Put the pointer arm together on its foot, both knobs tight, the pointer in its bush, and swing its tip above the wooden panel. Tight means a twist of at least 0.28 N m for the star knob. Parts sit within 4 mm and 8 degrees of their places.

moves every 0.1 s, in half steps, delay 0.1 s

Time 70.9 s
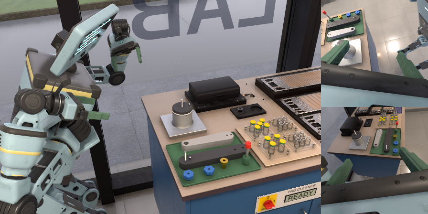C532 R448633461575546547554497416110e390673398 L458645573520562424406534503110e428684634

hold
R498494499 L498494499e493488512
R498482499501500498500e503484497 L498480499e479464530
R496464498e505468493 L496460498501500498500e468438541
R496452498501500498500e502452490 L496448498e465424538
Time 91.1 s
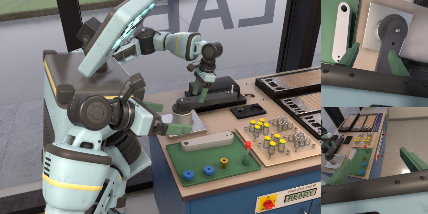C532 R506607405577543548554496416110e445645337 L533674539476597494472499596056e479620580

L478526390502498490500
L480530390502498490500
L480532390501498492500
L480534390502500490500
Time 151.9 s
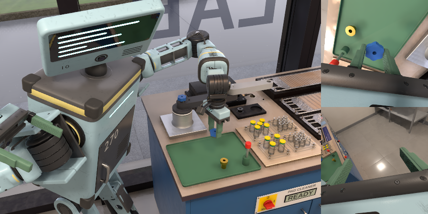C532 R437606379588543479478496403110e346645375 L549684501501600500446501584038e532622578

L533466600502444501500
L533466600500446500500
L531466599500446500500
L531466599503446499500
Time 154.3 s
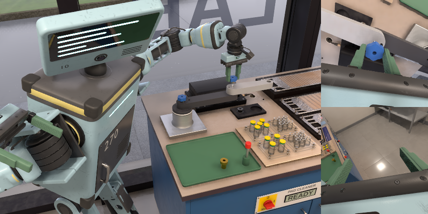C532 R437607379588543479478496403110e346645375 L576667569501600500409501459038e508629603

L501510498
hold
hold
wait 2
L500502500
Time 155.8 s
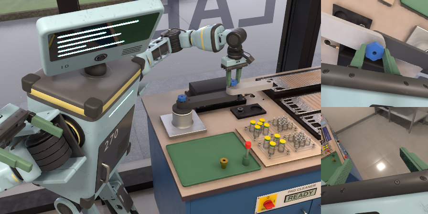C532 R437607379588543479478496403110e346645375 L576670569501600500409501459038e508629603

L500500500500542500500
L500500500500580500500
L500500500500602500500
L500500500500612500500
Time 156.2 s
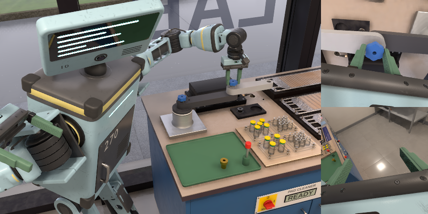C532 R437607379588543479478496403110e346645375 L576671569501600500400501508038e508630603

L500500500500614500500
L500500500499614502500
L500500500499614502500e499492502
L500500500500616500500
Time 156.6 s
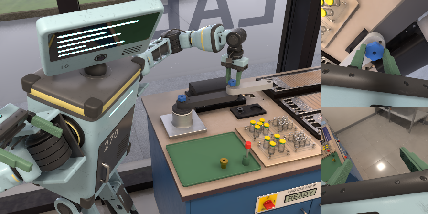C532 R437607379588543479478496403110e346645375 L576671569501600500440501580038e508630603

L500500500500616500500
L500500500500614500500
L500500500500614500500
L500500500500616500500
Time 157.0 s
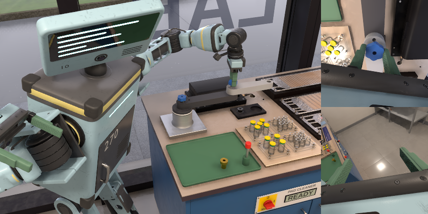C532 R437607379588543479478496403110e346645375 L576671569501600500521500598038e508630603

L500500500500616500500
L500500500500614500500
L500500500500614500500
L500500500500616500500
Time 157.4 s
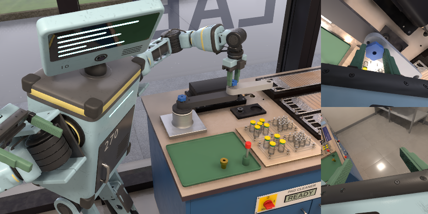C532 R437607379588543479478496403110e346645375 L576671569501600500587499549038e508630603

L500500500500616500500e499492502
L500500500500614500500
L500500500500614500500
L500500500500616500500
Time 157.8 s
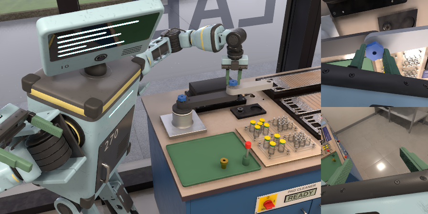C532 R437607379588543479478496403110e346645375 L576671569501600500594499466038e508630603

L500500500500616500500
L500500500500614500500
L500500500500614500500
L500500500500610500500
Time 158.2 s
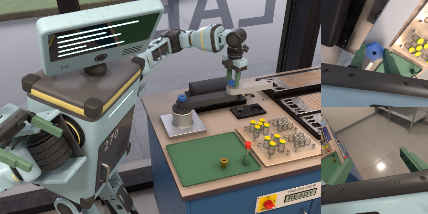C532 R437607379588543479478496403110e346645375 L576671569501600500536499407038e508630603

L500500500500596500500
L500500500500560500500
hold
hold
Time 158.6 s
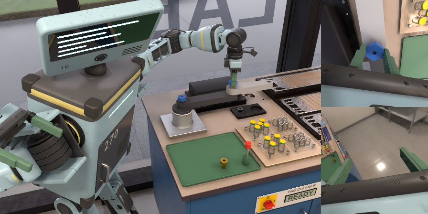C532 R437607379588543479478496403110e346645375 L576671569501600500490500400038e508630603

hold
L500500500500500500515
L500500500500500500511
hold
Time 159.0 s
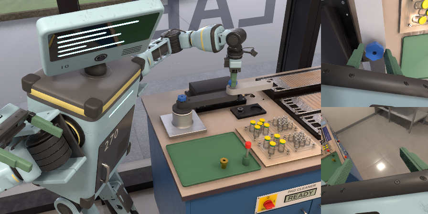C532 R437607379588543479478496403110e346645375 L576671569501600500490500401053e508630603

hold
L500500500500482500500
L500500500500448500500e499490502
L500500500500418500500
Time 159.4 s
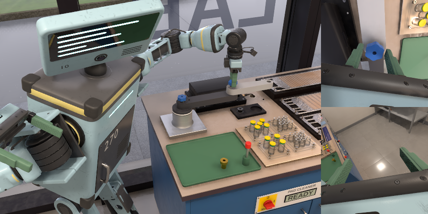C532 R437607379588543479478496403110e346645375 L576671569501600500507500400049e508630603

L500498500500398500500
L500502500499388502500
L502500501500386500500
L500500500502386501500
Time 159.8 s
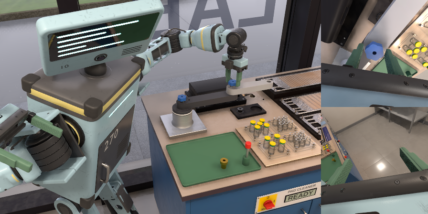C532 R437607379588543479478496403110e346645375 L576671569501600500577499436049e508630603

L500500500500386500500
L500500500500386500500
L500500500500384500500
L500500500500386500500
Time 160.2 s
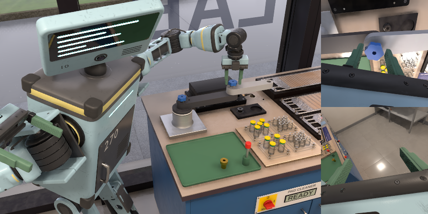C532 R437607379588543479478496403110e346645375 L576671569501600500599499516049e508630603

L500500500500386500500
L500500500500384500500e499492502
L498500499500386500500
L500498500500386500500
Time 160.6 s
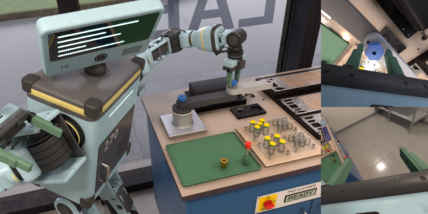C532 R437607379588543479478496403110e346645375 L576671569501600500553499585049e508629603

L500502500499384502500
L500502500500386500500
L500500500500386500500
L500500500500386500500
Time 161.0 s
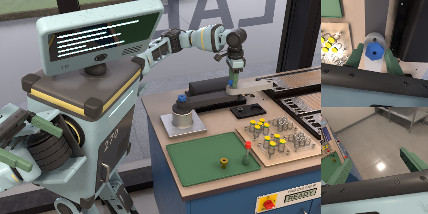C532 R437607379588543479478496403110e346645375 L576671569501600500471500596049e508630603

L500500500500386500500
L500500500500386500500
L500500500500384500500e499494502
L500500500500384500500
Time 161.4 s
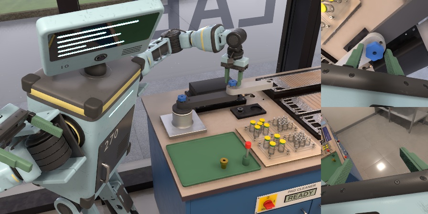C532 R437607379588543479478496403110e346645375 L576671569501600500409501541049e508630603

L500498500500392500500
L500500500500404500500
L500500500500432500460
L500500500500468500460
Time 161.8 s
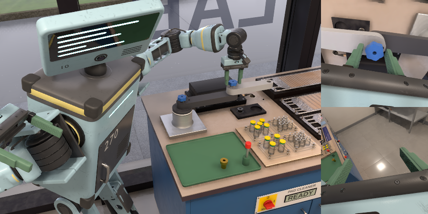C532 R437607379588543479478496403110e346645375 L576671569501600500404501474042e508630603

L500500500500492500460
L500500500500500500490
L500500500500500500490
L500500500500500500490
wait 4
L500500500500540500500
L500500500500580500500
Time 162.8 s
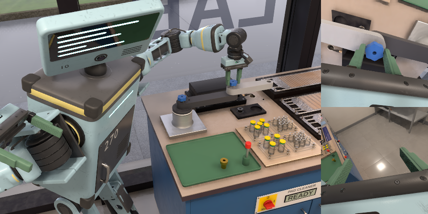C532 R437607379588543479478496403110e346645375 L576671569501600500404501473041e508630603

L500500500500602500500
L500500500500610500500
L500500500500614500500e499492502
L500500500500614500500
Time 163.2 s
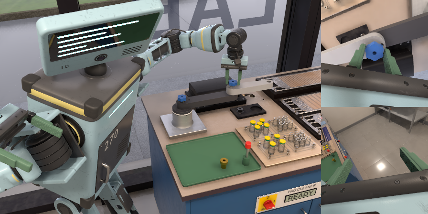C532 R437607379588543479478496403110e346645375 L576671569501600500412501548041e508630603

L500500500500616500500
L500500500500616500500
L500500500500614500500
L500500500500614500500
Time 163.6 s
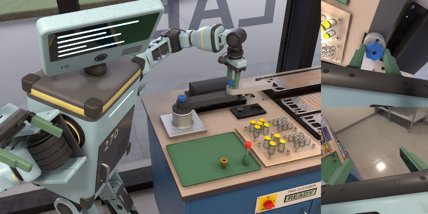C532 R437607379588543479478496403110e346645375 L576671569501600500479500598041e508630603

L500500500500614500500
L500500500499616502500
L500500500499616502500
L500500500500616500500
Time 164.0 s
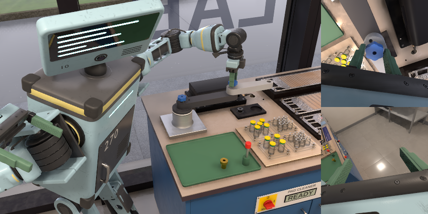C532 R437607379588543479478496403110e346645375 L576671569501600500559499580041e508630603

L500500500500614500500e499492502
L500500500499614502500
L500500500499616502500
L500500500499616502500
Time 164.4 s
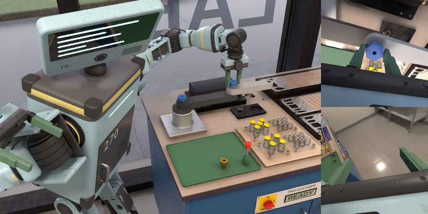C532 R437607379588543479478496403110e346645375 L576671569501600500600499508041e508630603

L500500500499614502500
L500500500499614502500
L500500500500616500500
L500500500500614500500
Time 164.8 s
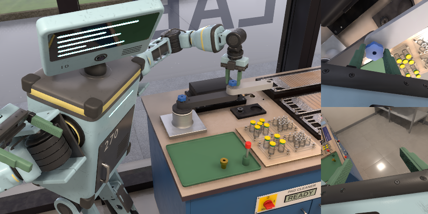C532 R437607379588543479478496403110e346645375 L576671569501600500571499430041e508630603

L500500500500612500500
L500500500500608500500
L500500500500594500500e499492502
L500500500500556500500
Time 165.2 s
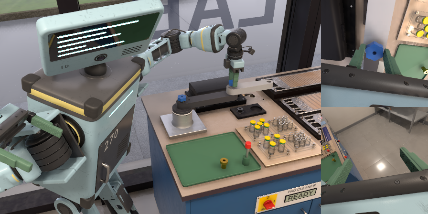C532 R437607379588543479478496403110e346645375 L576671569501600500499500400041e508630603

L500500500500520500500
hold
hold
L500500500500500500514
L500500500500500500508
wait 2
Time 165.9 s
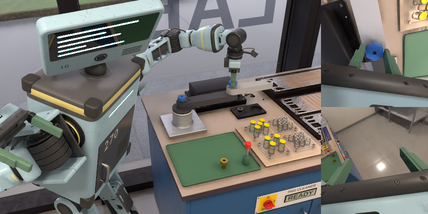C532 R437607379588543479478496403110e346645375 L576671569501600500482500402041e508629603

hold
hold
L500500500500494500500
L500500500500460500500
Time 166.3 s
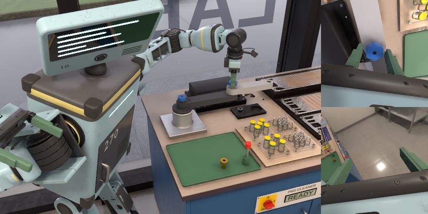C532 R437607379588543479478496403110e346645375 L576671569501600500483500401049e508629603

L500500500500422500500
L500502500500400500500
L500500500500390500500
L500500500500386500500
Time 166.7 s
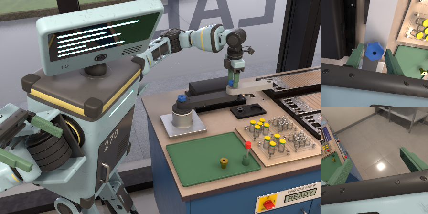C532 R437607379588543479478496403110e346645375 L576671569501600500540499408049e508630603

L500500500500384500500
L500500500500386500500
L500500500499386502500
L500500500499386502500
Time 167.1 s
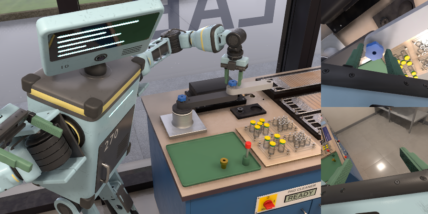C532 R437607379588543479478496403110e346645375 L576671569501600500595499470049e508630603

L500500500500386500500e499494502
L500500500502384501500
L500498500500384500500
L500500500500386500500
